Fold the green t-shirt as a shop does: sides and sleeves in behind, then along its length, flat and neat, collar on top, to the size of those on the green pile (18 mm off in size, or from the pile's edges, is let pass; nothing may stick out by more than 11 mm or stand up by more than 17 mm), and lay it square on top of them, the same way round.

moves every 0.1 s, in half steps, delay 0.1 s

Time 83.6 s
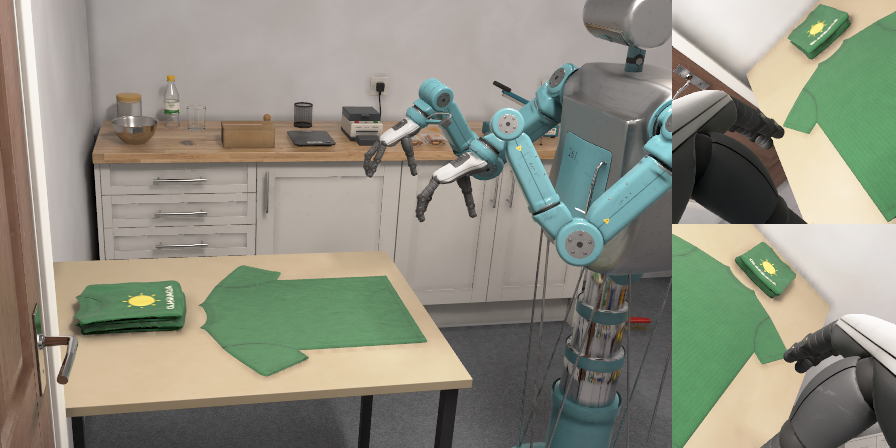C520 R543642725500600500402500478096t515488623i521606624m504606625e610641764 L566638639500600500598500522096t515512623i521394624m504394625e631643619

hold
R500504500 L500504500
R500514500e500512503 L500514500e500516506
R500530500e497528506 L500528500e498532513
R500542500e494540505 L499542501e499548523
R497550500e497546506 L497552500e506556533
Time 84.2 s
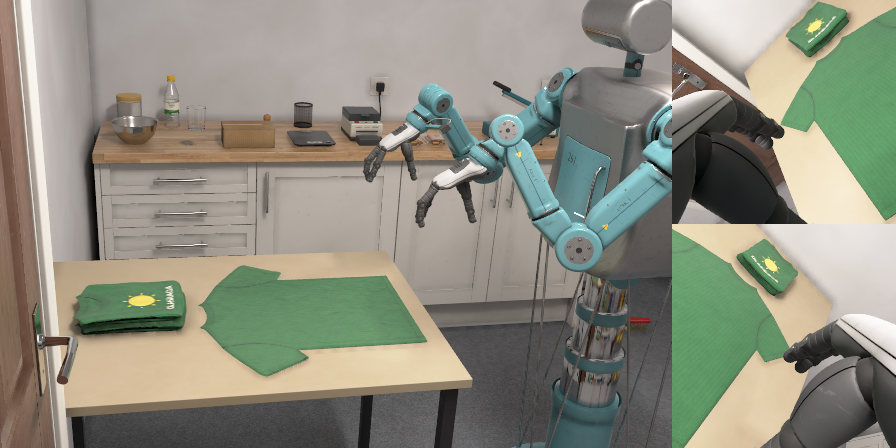C520 R543647725500600500402500478096t515488623i521606624m504606625e610646765 L566643639500600500598500522096t515512623i521394624m504394625e632649621

R499556499e500550506 L500558500e511558536
R500552500e498548504 L500552500e506554530
R500548500e498546504 L500548500e502550526
R500546500e496544504 L500544500e500548524
R500544500e494544503 L500544500e499548523
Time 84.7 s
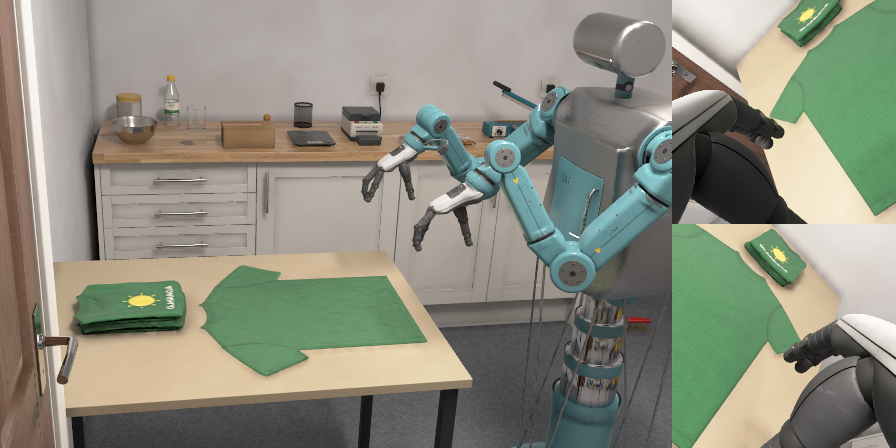C520 R543661725500600500402500478096t515488623i521606624m504606625e609658766 L566657639500600500598500522096t515512623i521394624m504394625e633663629

R500542500e493544504 L500542500e498546521
R500542500e491544502 L500542500e496546520
R500542500e493544504 L497548500500500497500e495546513
R500542500e493544504 L496554498502500496500e494546505
R500544500e493544504 L494558500502500496500e496548501
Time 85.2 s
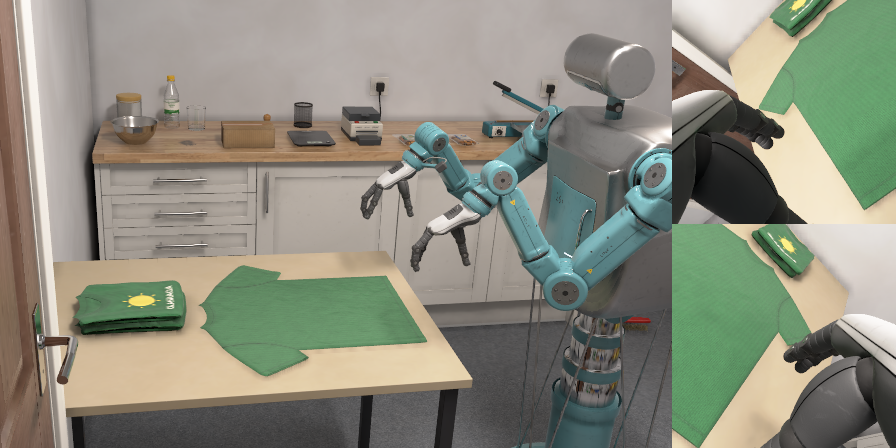C520 R543672725500600500402500478096t515488623i521606624m504606625e608670768 L565669639501600501598499521096t515512623i521394624m504394625e633676633

R500542500e493544504 L494558500502500496500e496550498
R501534501e488540505 L496550498e492546500
R501522501e486530505 L497534497500500497500e487536501
Re490514504 L500516500e490518501
R500500500
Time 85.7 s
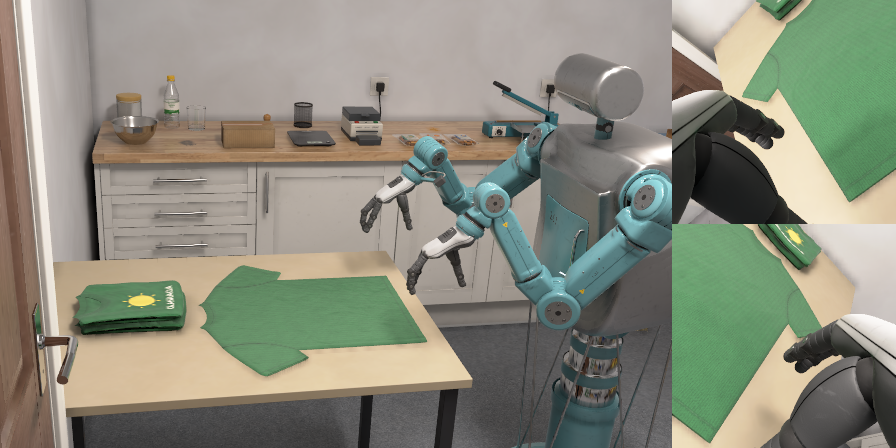C520 R543679725500600500402500478096t515488623i521606624m504606625e605679769 L565680639504600501598496521096t515512623i521394624m504394625e631686633

hold
L500502500
hold
hold
B502501497
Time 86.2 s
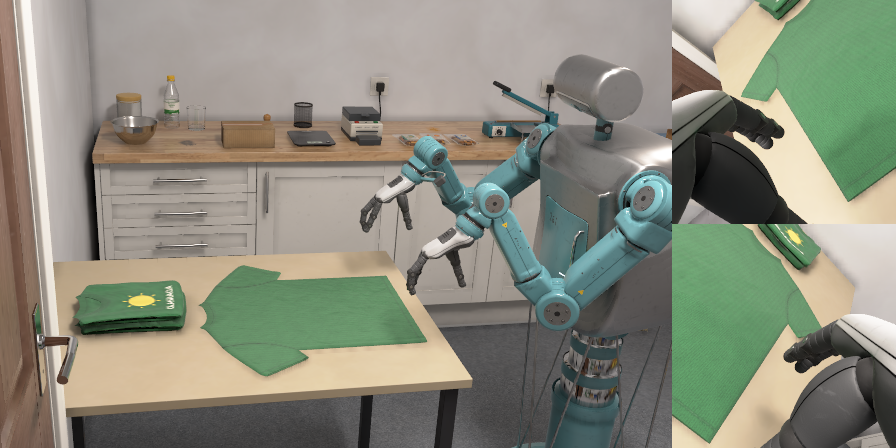C520 R543679725500600500402500478096t515488623i521606624m504606625e605679769 L565680639504600501598496521096t515512623i521394624m504394625e631686633

B509502487
B519504472
B528506458
B536508447
B543509438
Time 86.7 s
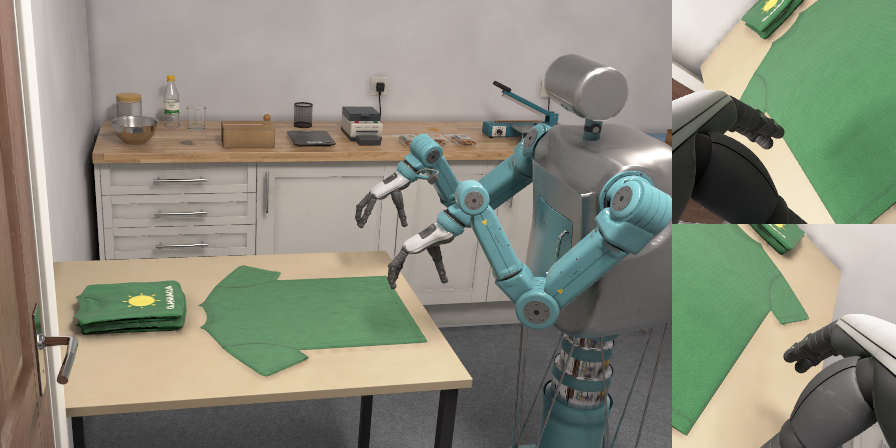C520 R539679736500600500400500490096t515488623i521606624m504606625e606679772 L550679648504600501599496510096t515512623i521394624m504394625e615686634

B547510431
B549510428
B549509428
B547509430
B543508436
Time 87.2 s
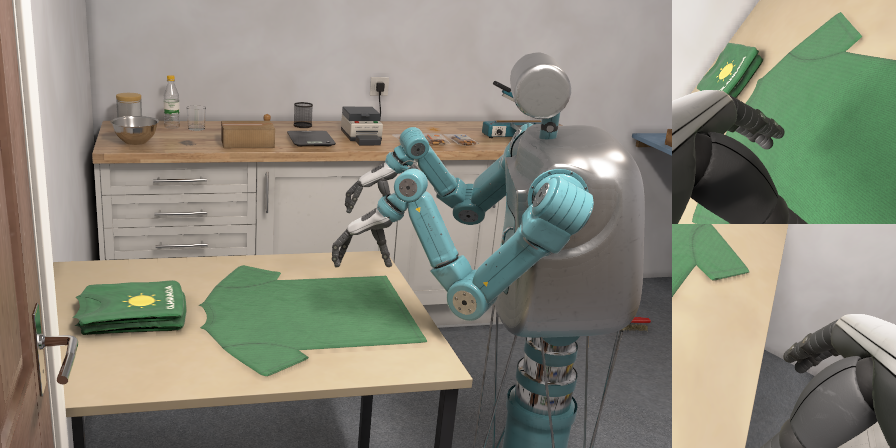C520 R533679761500600500401500517096t515488623i521606624m504606625e607679779 L520680673504600500598496483096t515512623i521394624m504394625e579686643

B537507445
B529506457
B520505469
B511503484
hold
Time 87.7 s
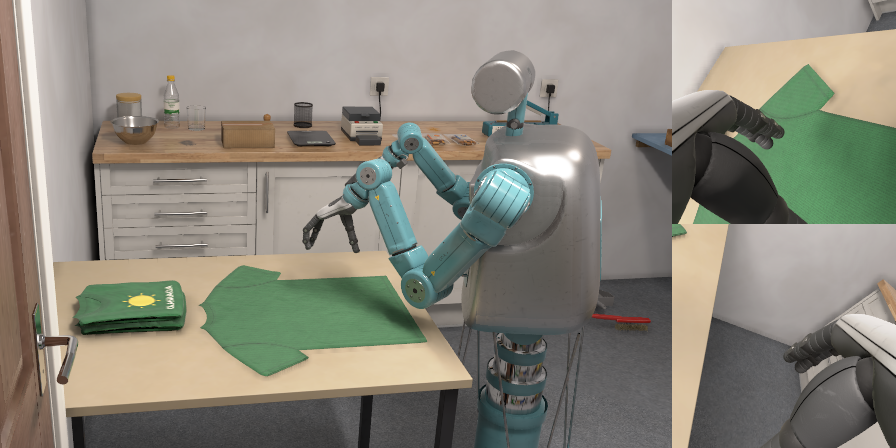C520 R533679776500600500405500531096t515488623i521606624m504606625e608679782 L507680691504600499595496469096t515512623i521394624m504394625e561686652

hold
hold
hold
hold
hold
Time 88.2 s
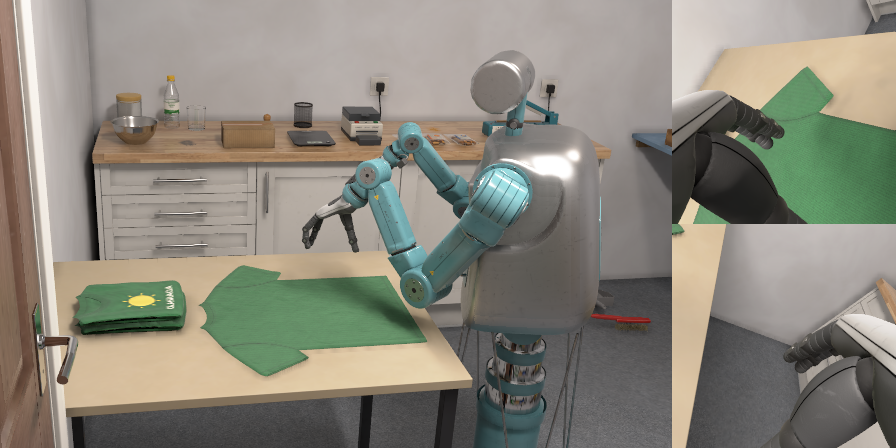C520 R533679776500600500405500531096t515488623i521606624m504606625e608679782 L507680691504600499595496469096t515512623i521394624m504394625e561686652

hold
R499500487500494500500t500505501i500495501m500494500 L494500484500504500500t500495501i500505501m500506500
R498500472500486500500t500511501i500489501m500489500 L486500470500508500500t500489501i500511501m500511500
R499500460500480500500t500511501i500488501m500488500 L480500458500512500500t500489501i500512501m500512500
R500500459500478500500t500513500i500489500m500488500 L478500455501514501500t500487500i500512500m500512500
R500500456500478500500t500512500i500489500m500488500e498496504 L478502452501514501500t500488500i500511500m500512500
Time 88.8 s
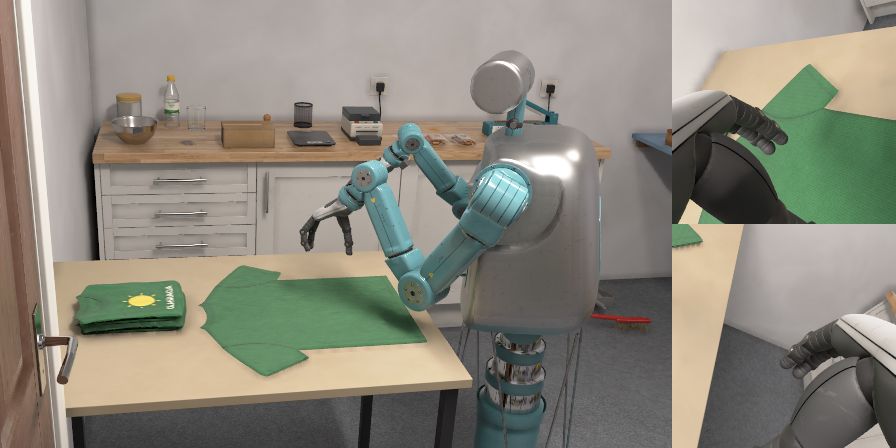C520 R532679770500600500402500521080t515499624i521593626m504595625e607679781 L504680684504600499593496463080t515501624i521407626m504405625e558687647

R500500453500476500500t500512500i500489500m500488500e499488514 L477502448500514500500t500488500i500511500m500512500
R502502449500474500500t500512500i500489500m500488500e495490510 L475502447500516500500t500488500i500511500m500512500
R502502446500472500500t500511500i500489500m500488500 L472502444501518501500t500489500i500511500m500512500e474504451
R501502442499470499500t500510500i500488500m500488500 L473502441501518501500t500490500i500512500m500512500e467502429
R502502438499468499500t500509500i500494500m500495500 L471502439500518500500t500491500i500506500m500505500e465498412
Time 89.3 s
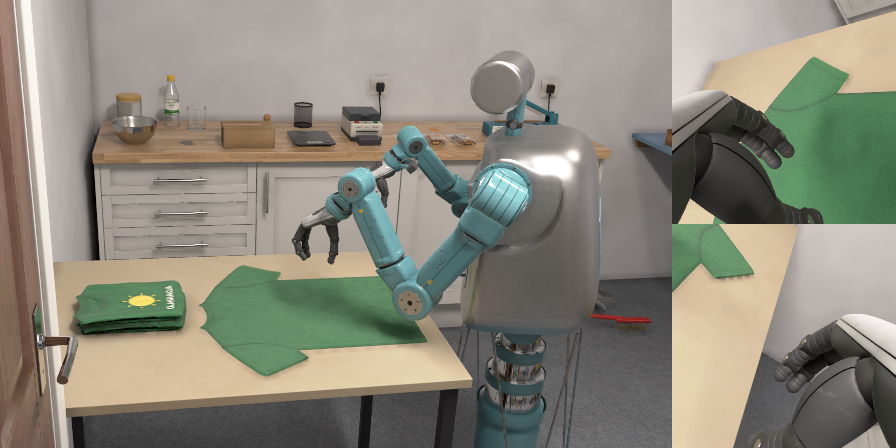C520 R533679757500600501400500498044t515517624i521576626m504575625e605678782 L497680671503600499586497450043t515483625i521425626m504425625e552688636

R503502435499468501500t500502500i500495500m500496500 L473504438500520500500t500498500i500504500m500504500e468494407
R505502432499468501500t500503500 L471506437500520500500t500497500e474490404
R506502429500466500500t500503499i500495499m500497499 L471506437501522501500t500497499i500505499m500503499e478486403
R507502428500464500500t500502500i500499500m500499500 L473506435501522501500t500498500i500501500m500501500e484482400
R509504427499462499500i500501500 L474506437501522501500e488476402
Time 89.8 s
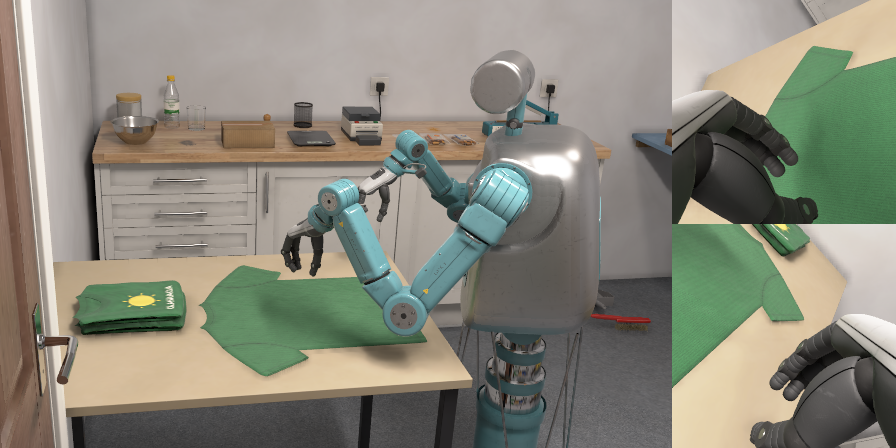C520 R534680740500600501405500469029t515524624i521567625m504569625e600679778 L490681655502600499576498435029t515476624i521432625m504431625e546685611

R509502424499462499500 L476506438501522501500e494470405
R510504423500462500500 L477508440501524501500e499470416
R512504421499462501500 L480508440501524501500e501476439
R514506421499460501500 L481508441501524501500
R514506421499460499500 L481508444500524500500
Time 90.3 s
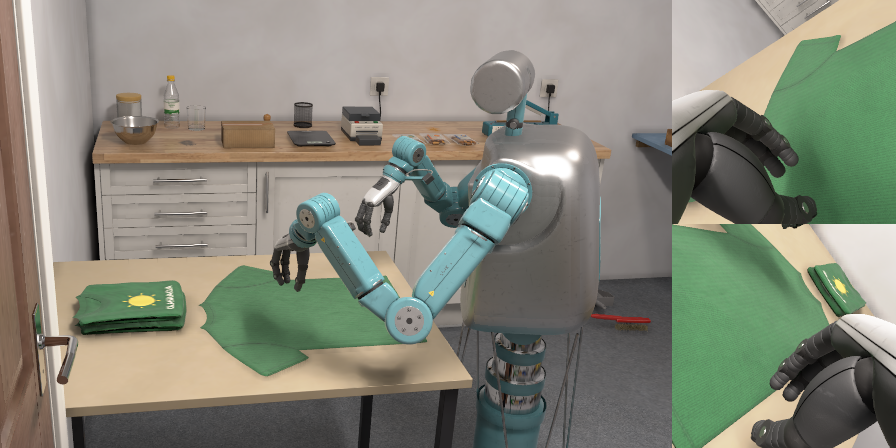C520 R536681720499600500421500439030t515524625i521569625m504569625e593680771 L483683639500600500560500420030t515476625i521431626m504431625e545678592

R516506420499460499500 L484510447500524500500
R517506419500462500500 L486510450501522501500
R519508420500464500500 L489512453500518500500
R519510420500466500500e470496468 L489514456500514500500
R519516420500468500500e473490476 L490516457500510500500
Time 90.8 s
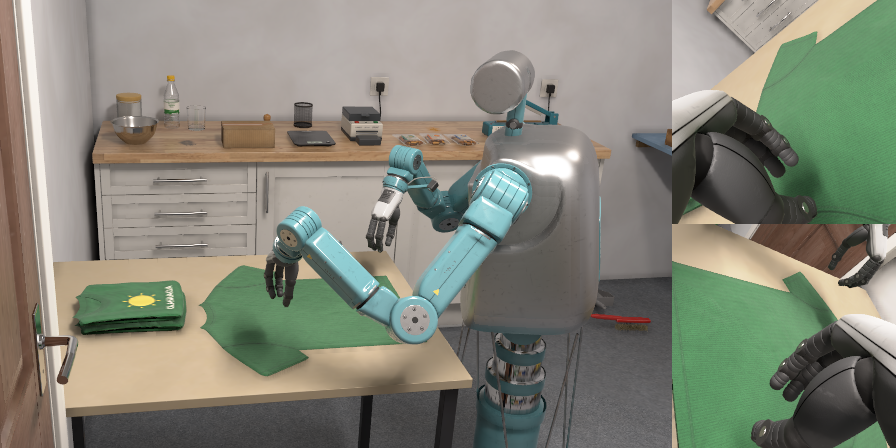C520 R540683699500600500447500415030t515524625i521569625m504569625e584680761 L480686626500600500544500410030t515476625i521431626m504431625e545674586

R521518420499468501500e471484483 L490518457500510500500
R523522422497468500500e468480489 L490520460500510500500
R523526424499470499500e465476489 L490524463500510500500
R521528429499470499500e471486475 L493524466500510500500
R521528429500472500500 L494524467499510499500
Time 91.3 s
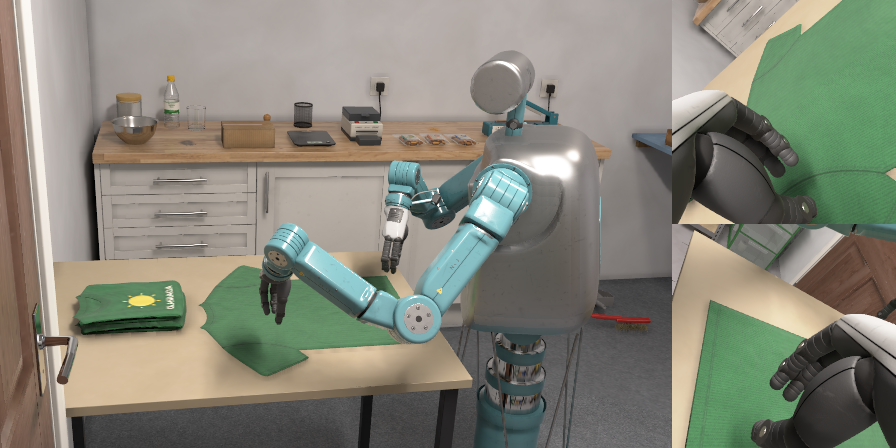C520 R546688678500600501472501404030t515524625i521569625m504569625e576675757 L477691615500600501535501407030t515476625i521431626m504431625e545673582

R523528430500472500500 L494526470499510499500
R522528433499474501500 L495524472499508501500
R521530437497474500500 L498524474499508501500
R521528440499476499500 L498524477500508500500
R521526443500478500500e482488465 L498524480500508500500
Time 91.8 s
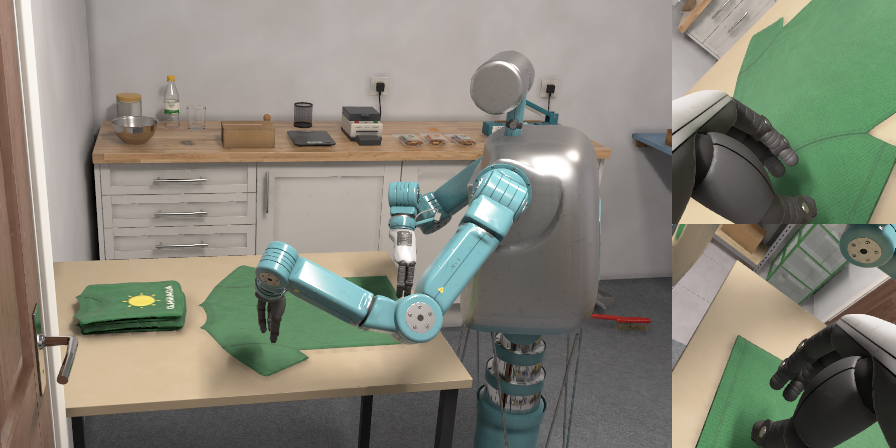C520 R551696661500600500497500400030t515524625i521569625m504569625e573677744 L476697608500600500528500404030t515476625i521431626m504431625e545671580

R521526446499478501500e473472476 L498522483500508500500
R519524450499480501500e470468479 L499522484500506500500
R517522454500482500500e474472475 L501520486500506500500
R516522458500484500500e478476474 L502518487500506500500
R514518465499486499500e481478477 L500514489
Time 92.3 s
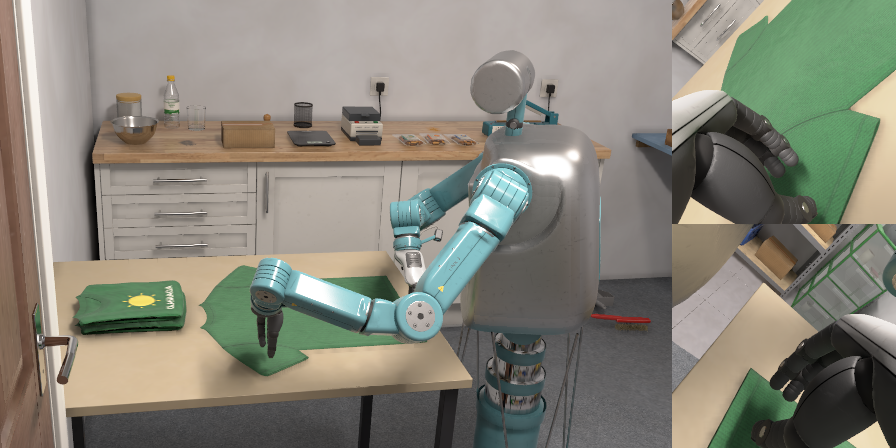C520 R556702647500600501515501401030t515524625i521569625m504569625e566669737 L476703604500600500522500402030t515476625i521431626m504431625e545671580

R508510479e488486487 L500510494500502500500
R503504492
L500500500
hold
hold
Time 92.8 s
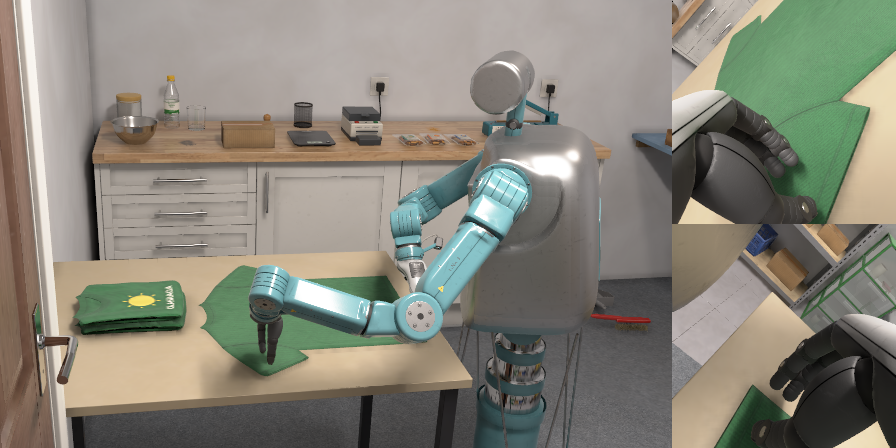C520 R557704643500600500519500402030t515524625i521569625m504569625e565668735 L476705602500600500520500402030t515476625i521431626m504431625e545671580

R500506500 L497506500
R500512503e496492504 L497512500
R500516503e493488507 L496516501
R499516501e493490507 L496518501
R499518501 L496518501
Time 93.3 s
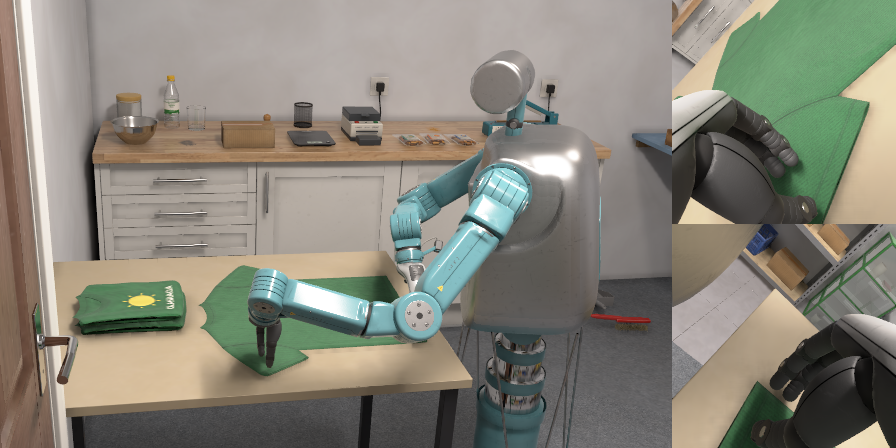C520 R558707644500600500519500402030t515524625i521569625m504569625e564666737 L475708602500600500520500402030t515476625i521431626m504431625e545671581

R499516501 L496518501
R501514501 L499514501
R500512500 L500510500
R500510500 L500508500
R500506500 L500508500
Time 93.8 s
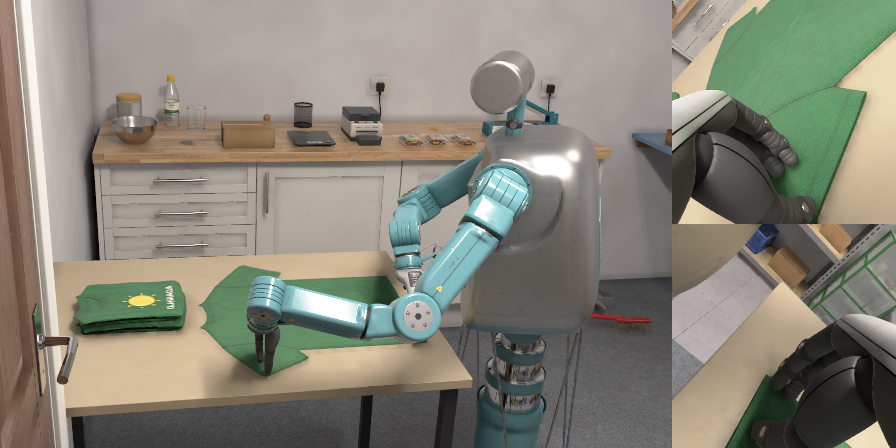C520 R557711644500600500519500402030t515524625i521569625m504569625e565668737 L474711603500600500520500402030t515476625i521431626m504431625e545672581

R500504500
L500504500
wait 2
R500502500 L500504500i500499500
R500504500 L500506500
hold
R500506500 L500508500m500499500
hold
Lt499500500i500499500
hold
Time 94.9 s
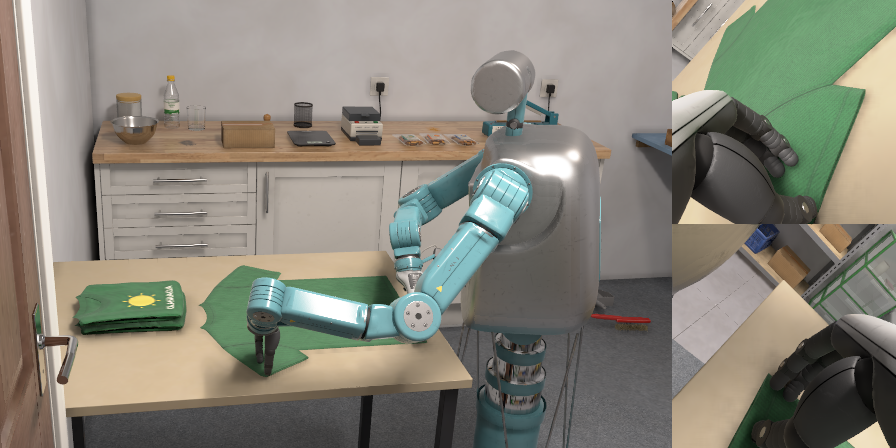C520 R557711644500600500519500402030t515524624i521569625m504569625e565668737 L474711603500600500520500402030t515476624i521431625m504431625e545672581

hold
R500506503t500506500i500495500m500495500 L500508503t500495500i500504500m500504500
R498504504 L498506504
R498504507i500495500m500495500 L498506507t500495500i500505500m500505500
R498504507t501505500i500495500m500495500 L498506507500500500500t500495500i500505500m500505500
R498504507t501505500i500495500m500495500 L500506506t500495500i500505500m500505500
R497506508t501505500i500494500m500495500 L500506506t500495500i500505500m500505500
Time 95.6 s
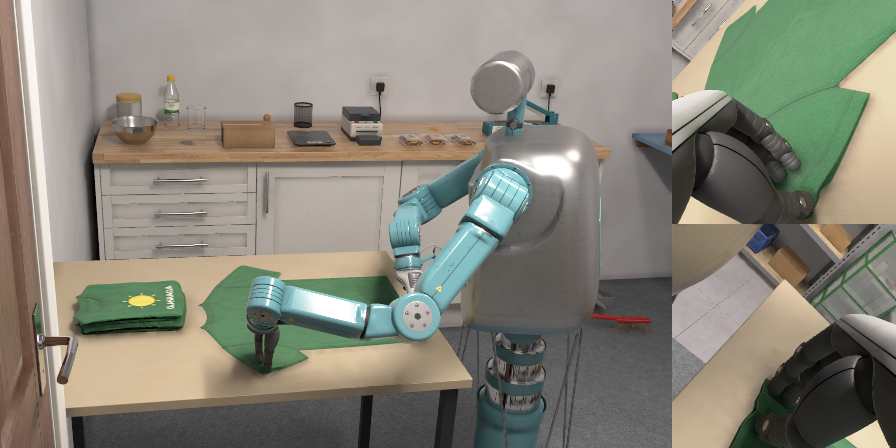C520 R557711645500600500519500402016t515531625i521561626m504561625e565668738 L474711604500600500520500402017t515470625i521438625m504438625e545672582

R497506508t500505500i500494500m500495500 L500508506t500495500i500505500m500505500
R498504507t500505500i500494500m500495500 L498508507t500495500i500505500m500505500
R498506507t500505500i500494500m500495500 L498506507t500494500i500506500m500505500
R497506506t500506500i500494500m500495500 L498508507t500494500i500506500m500505500
Rt501506500i500493499m500494500 Lt500494500i500506500m500505500
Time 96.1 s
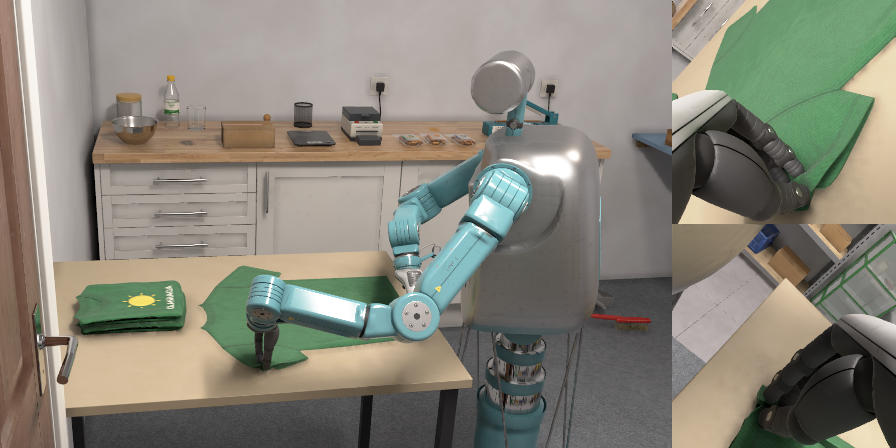C520 R557711647500600500519499402002t515537625i521554626m504554626e565668739 L474711606500600500520500402002t515463625i521446626m504445625e544672583

R498506504t500507499i500493498m500494499 Lt500494500i500506499m500505500
Rt500504499m500493499 Li500506498m500506499
Rt502517495i499489496m500495497 Lt500497499i500504499m500506500
Rt503529488i497481492m501491495 Lt501484494i498512496m500504497
Rt505539480i496475487m501488492 Lt503471488i497520492m501508495
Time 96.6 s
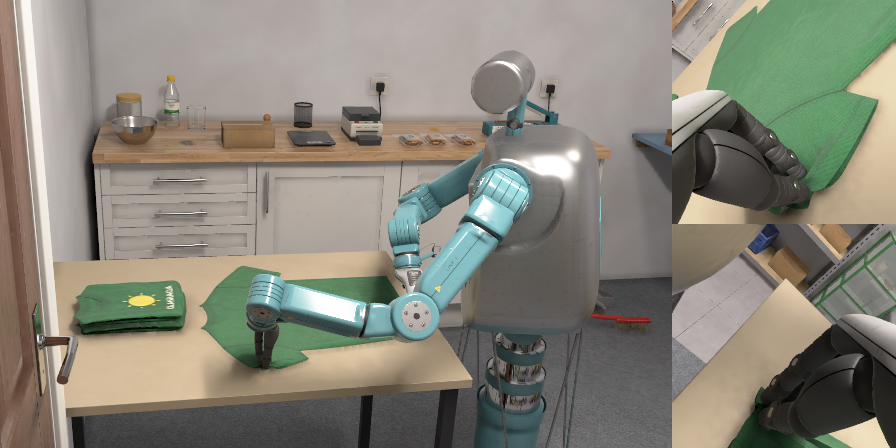C520 R557711647500600499519499402000t513538626i522549625m504551626e565668740 L474711606500600500520500402000t515462626i521448626m504451626e544672583

Rt506538481 Lt505461481i497526487m501511493
Lm501510494
L500508500
hold
hold
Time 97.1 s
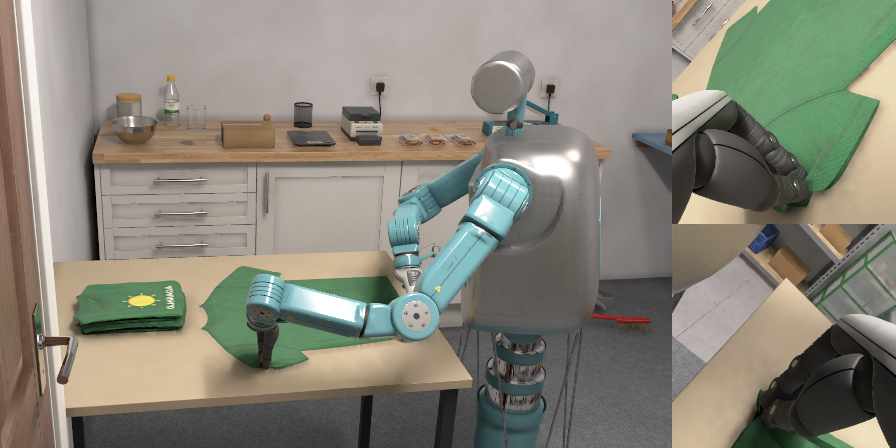C520 R557711647500600500519500402000t513539625i522547625m507551626e565668740 L473711606500600500520500402000t515462626i521450626m508450625e544672583

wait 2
R499498501 L500494503
R499490501 L498480504
R499486501m498487493 L495468507
R500486503 L497464511
R498488504 L497466514
R497488506 L497468517
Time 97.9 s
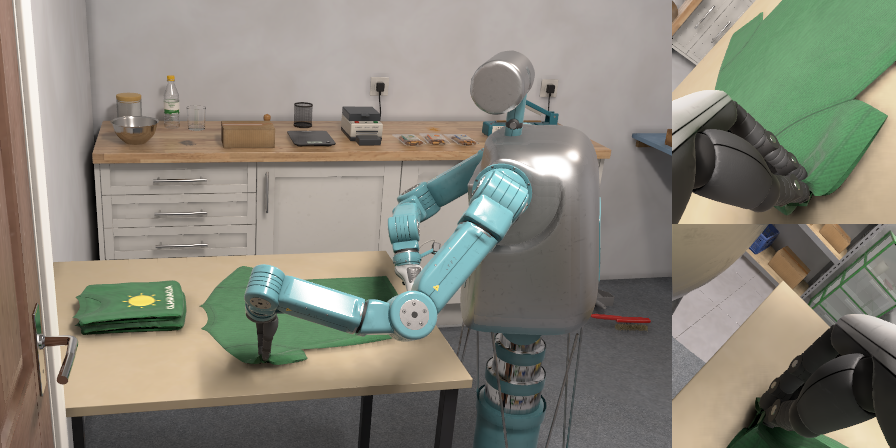C520 R557709648500600500519500402000t512541625i521546624m502551626e564667740 L473705608500600500520500402000t515462626i521450626m508450625e543671583

R498488507 L495466521
R500488508t507530484 L496464525
R500490508 L495464530
R498490507 L493464531
R498490510 L493466534
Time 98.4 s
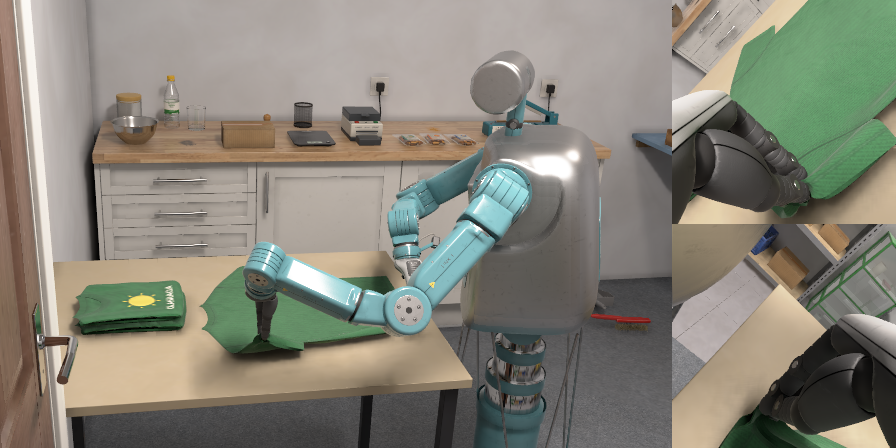C520 R556706649500600500519500402000t512546623i521543623m501551626e564665742 L472696614500600500520500402000t515462626i521450626m508450625e539669585

R497490511 L491466538
R498490513 L491466541
R498490513 L491466541
R498492513 L491466544
R497492511 L490468545
